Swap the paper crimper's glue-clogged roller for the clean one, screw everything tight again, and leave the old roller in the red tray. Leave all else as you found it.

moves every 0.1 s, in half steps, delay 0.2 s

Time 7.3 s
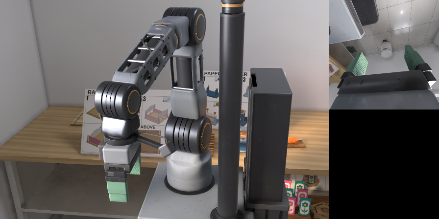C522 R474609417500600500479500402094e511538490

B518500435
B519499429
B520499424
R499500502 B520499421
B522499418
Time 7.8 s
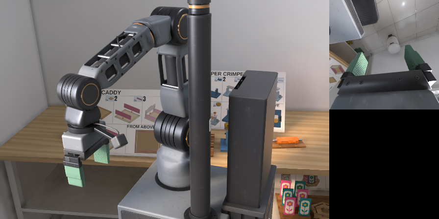C522 R449609434500600500457500410094e502538497

B522498415
B523498413
B523498412
B524498412
B524498411
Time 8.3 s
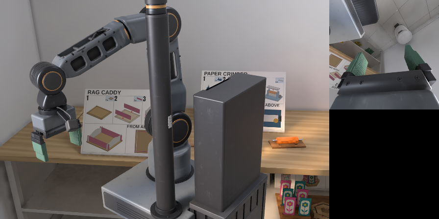C522 R425609464500600500433500426094e494538509

B524498410
B524497411
B524497412
B523497415
B522497418
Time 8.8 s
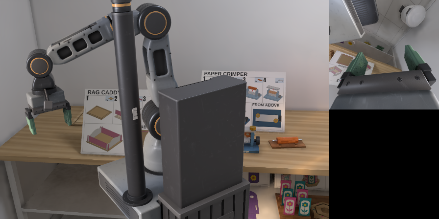C522 R410609503500600500412500452094e490538523

B522498422
B521498427
B520498429
B519498431
B518498438
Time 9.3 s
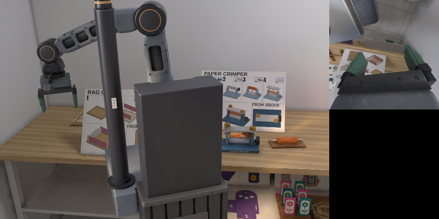C522 R408609542500600500402500480094e491538537

B517498442
B515498447
B514498453
B512499458
B510499464
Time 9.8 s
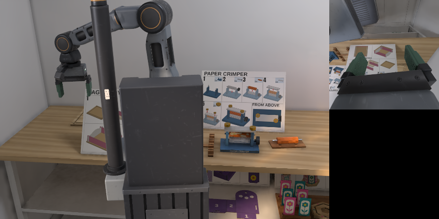C522 R415609572500600500400500504094e494538547

R500498497 B509499467
B508499473
R500500500 B506499479
B504499486
R500500497 B502499492
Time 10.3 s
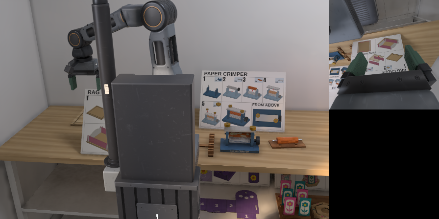C522 R421609587500600500401500516094e496538552

hold
hold
R508498518500502500460 B500500500
R520498538500506500460
R535498563500520500460
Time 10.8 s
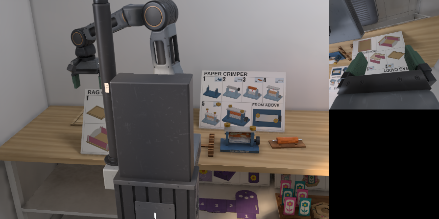C522 R423609589500600500402500518094e496538553

R548498582500534500460
R560498590500546500460
R568500589501554498467
R574502583501558498500
R579502577501558498500
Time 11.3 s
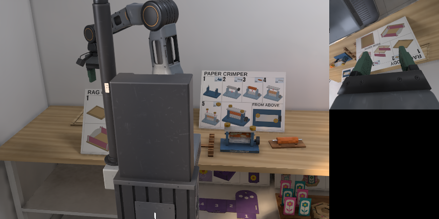C522 R435608610499600500411500546059e496538555

R584504571501556498500
R589504565501556498500
R592506559501556498500
R594508553501556498500
R598510546500556500500
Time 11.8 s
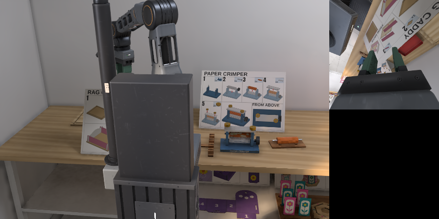C522 R458609630500600500448500585040e496538558

R602512539500556500500
R606514531501556498500
R606514524500554497500
R607516517500554497500
R607520511501554498500
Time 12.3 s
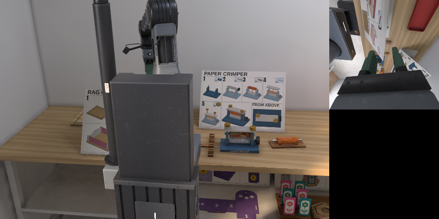C522 R485613642499600500499500600040e499538562

R609522503501556498500
R607524496500554497500
R606528489500554497500
R605532483501556498500
R600536476500554500500
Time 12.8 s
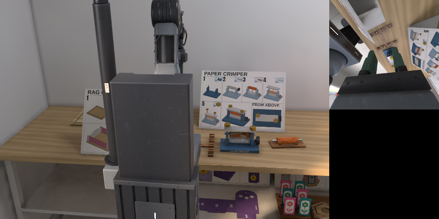C522 R515618643500600500548500588040e503539565

R599540472498554499500
R596544467500556497500
R590550461500556497500
R582558458498556499500
R578568457498556499500
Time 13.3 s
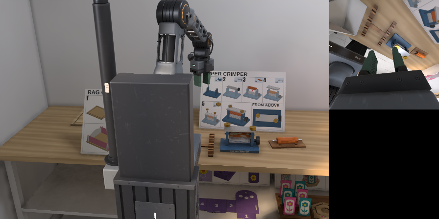C522 R543629636500600500586500551040e510540569

R568578459500558500500
R554584462501558498500
R540590469500552497500
R527590478498542499500
R513572488498526499500
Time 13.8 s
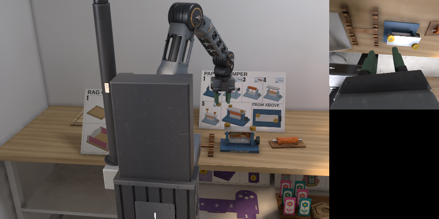C522 R561650626499600501600501500040e522545577

R505550494
R501528498501502498500
R500516500
R498508499
R498504499
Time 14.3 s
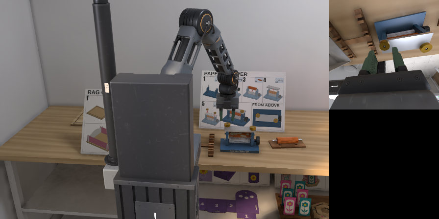C522 R564665624500600500599500484040e528550583

hold
hold
hold
R503510505
R506520511
R505526510
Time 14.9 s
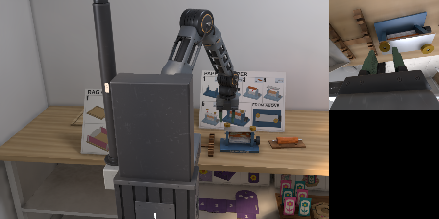C522 R564666624500600500599500484040e529551583

R502528504
R500520503
R502512501500500500460
R500508500
hold
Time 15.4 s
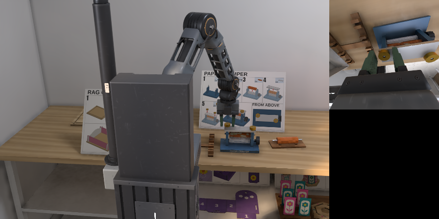C522 R565672625500600500599500484040e532554587

hold
hold
hold
hold
hold
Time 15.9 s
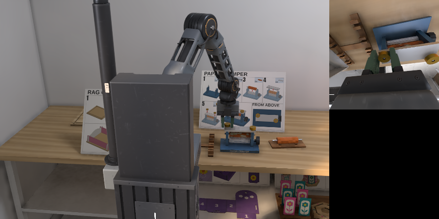C522 R565673625500600500599500484027e532555587

hold
R500500500500464500500
R500500500500424500500
R500500500500402500500
R500500500500390500500
R500500500500384500500
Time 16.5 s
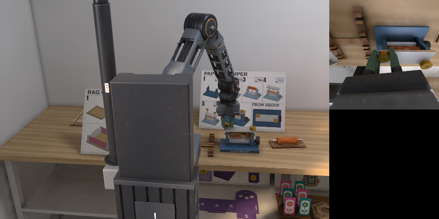C522 R565673625500600500598500522026e532555587

R500500500500384500500
R500500500500382500500
R500500500499382502500
R500500500499384502500
R500500500499382502500
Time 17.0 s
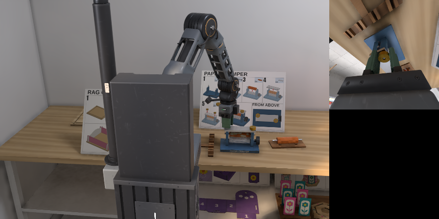C522 R565673625500600500524500597026e532555587

R500500500499382502500
R500500500499384502500
R500500500500384500500
R500502500500382500500
R500502500500382500500
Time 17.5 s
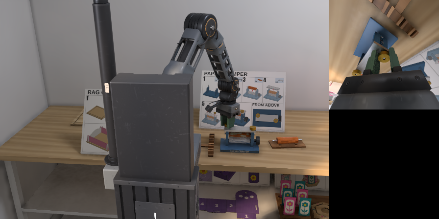C522 R565673625500600500424500564026e532555587

R500502500499384502500
R500502500499384502500
R500502500502382501500
R500502500502384501500
R500502500500382500500
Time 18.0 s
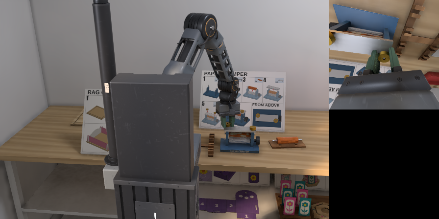C522 R565673625500600500409500459026e532554587

R500502500500382500500
R500502500500384500500
R500502500500394500500
R500502500500408500510
R500502500500438500509
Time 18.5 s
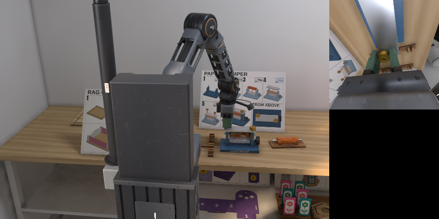C522 R565673625500600500497500400026e532554587

R500502500500472500500
R500502500500490500500
hold
hold
hold
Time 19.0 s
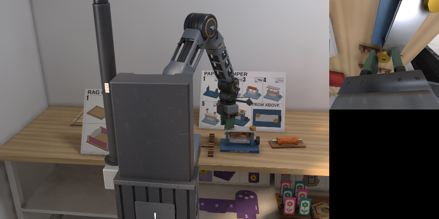C522 R565673625500600500536500407035e532555587

hold
R500498500500542500500
R500498500500584500500
R500500500500604500500
R500500500500612500500
R500500500500616500500
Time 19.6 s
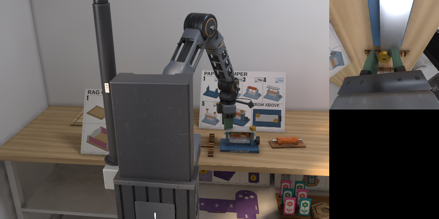C522 R565673625500600500484500401035e532554587

R500500500500616500500
R500500500499616502500
R500500500499618502500
R500500500498616499500
R500500500498616499500
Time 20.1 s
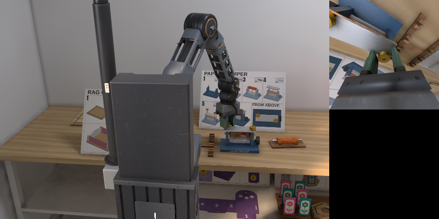C522 R565673625500600500404500472035e533555587

R500500500500616500500
R500500500500616500500
R500500500500616500500
R500498500500618500500
R500498500500618500500
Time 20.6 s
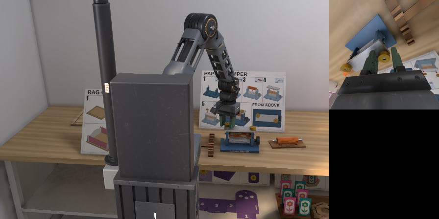C522 R565673625500600500432500574035e532555587

R500500500500616500500
R500500500498618499500
R500500500498616499500
R500500500500618500500
R500500500500616500500
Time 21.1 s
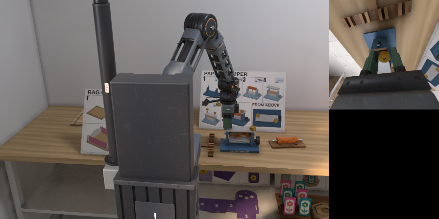C522 R565673625500600500538500593035e532555587

R500500500500618500500
R500500500500616500500
R500500500500612500500
R500500500498600499465
R500500500498566499500
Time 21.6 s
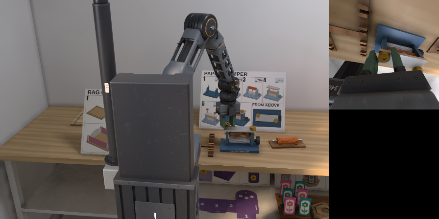C522 R565673625500600500600500508035e533555587

R500500500500530500500
R500500500500510500500
hold
hold
hold
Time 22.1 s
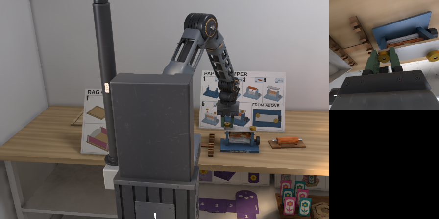C522 R565673625500600500597500476027e532555587

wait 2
R500500500500460500500
R500500500500418500500
R500500500502396501500
R500500500502386501500
R500500500502384501500
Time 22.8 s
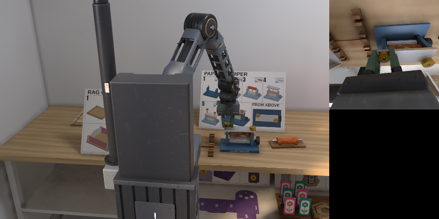C522 R565673625500600500599500517026e532555587

R500500500502384501500
R500500500500384500500
R500500500500384500500
R500500500500384500500
R500500500500384500500
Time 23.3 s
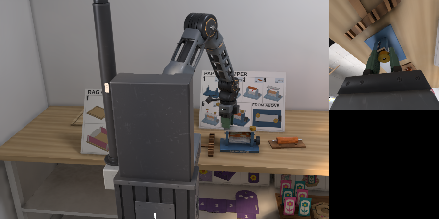C522 R565673625500600500528500596026e532554587

R500500500500382500500
R500500500499384502500
R498500499499382502500
R498500499500382500500
R498500499502384501500
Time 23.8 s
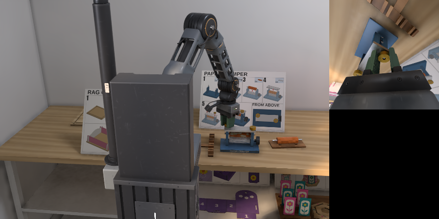C522 R565673625500600500426500567026e532554587

R500500500499384502500
R500500500499382502500
R500500500500384500500
R500500500502384501500
R500500500500384503500
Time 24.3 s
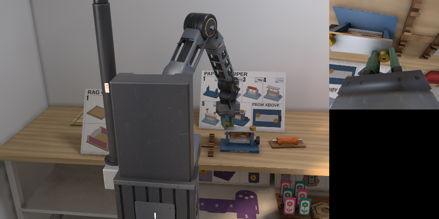C522 R565673625500600500408500462026e532554587

R500500500500384500500
R500500500500384500500
R500500500500386500500
R500500500500398500510
R500500500500434500509
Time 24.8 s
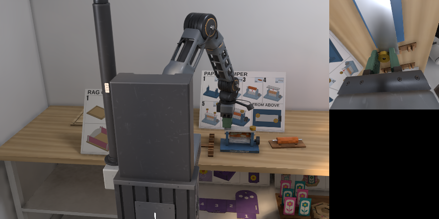C522 R565673625500600500493500400026e532554587

R500500500500470500500
hold
hold
hold
hold
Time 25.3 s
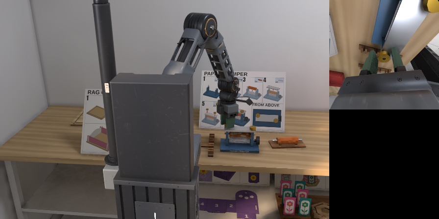C522 R565673625500600500535500406035e532554587

hold
R500500500500538500500
R500500500500580500500
R500500500500602500500
R500500500500610500500
R500500500500616500500
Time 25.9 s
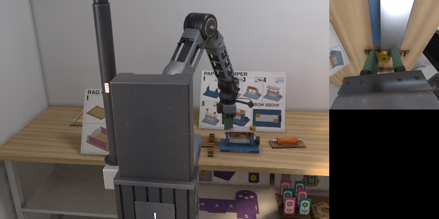C522 R565673625500600500486500401035e532554587

R500500500500618500500
R500500500500618500500
R500500500500616500500
R500500500499616502500
R500500500499616502500
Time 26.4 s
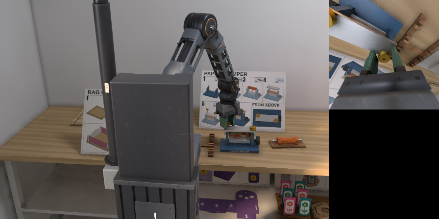C522 R565673625500600500405500470035e532554587

R500500500498618499500
R500498500498618499500
R500498500500616500500
R500500500500616500500
R500500500500616500500
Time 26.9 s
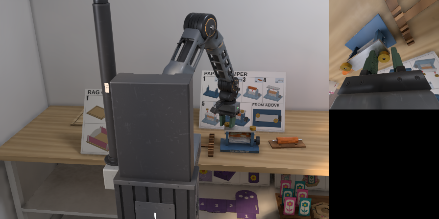C522 R565673625500600500432500573035e532554587

R500500500500618500500
R500500500500618500500
R500500500500616500500
R500500500498616499500
R500500500498616499500
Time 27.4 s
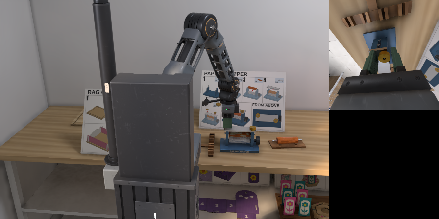C522 R565673625500600500536500593035e532554587

R500500500500616500500
R500500500500616500500
R500500500500610500500
R500500500500598500465
R500498500500564500500
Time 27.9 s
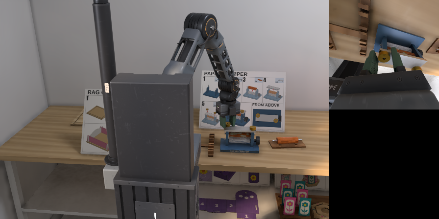C522 R565673625500600500599500511035e532554587

R500498500498528499500
R500500500498510499500
hold
hold
hold
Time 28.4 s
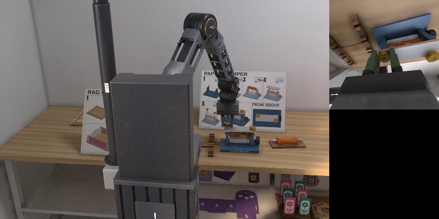C522 R565672625500600500598500479027e532554587

hold
R500500500502462501500
R500500500502420501500
R500500500502400501500
R500500500502390501500
R500500500502384501500
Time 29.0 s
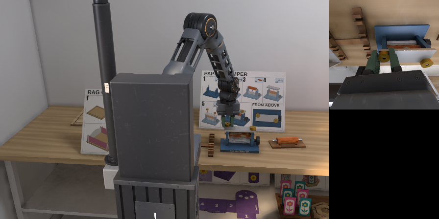C522 R565672625500600500598500519026e532554587

R500500500500382500500
R500500500500382500500
R500500500500382500500
R500500500499384502500
R500500500499382502500
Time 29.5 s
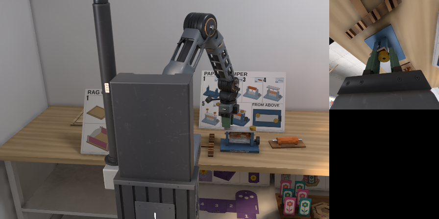C522 R565672625500600500527500596026e532554587

R500500500500382500500
R500500500500382500500
R500502500499384502500
R500502500499384502500
R500502500500382500500
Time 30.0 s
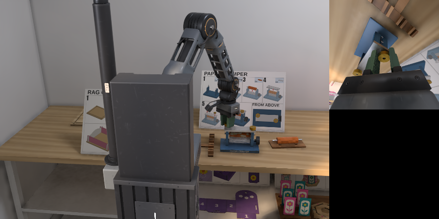C522 R565672625500600500425500566026e532554587

R500502500500382500500
R500502500500382500500
R500502500499384502500
R500502500499384502500
R500502500502382501500
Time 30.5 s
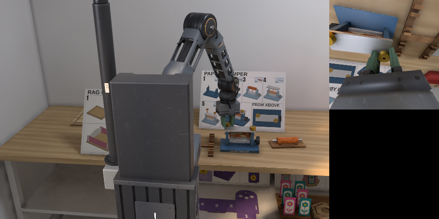C522 R565672625500600500408500461026e532554587

R500502500500382503500
R500502500499384502500
R500502500500390500500
R500502500500404500510
R500502500500438500509
